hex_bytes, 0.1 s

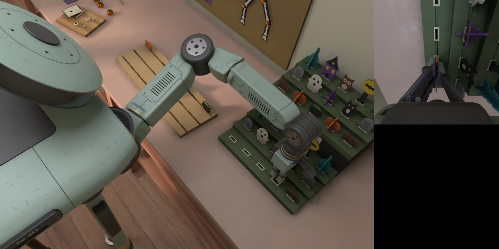R 290 929 448, 0 100 0, 79 0 61, 2. Base. Camera 1800, 0 83 56, 100 -1 0

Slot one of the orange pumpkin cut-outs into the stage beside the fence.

7FF7FB845800800800FFF800800800
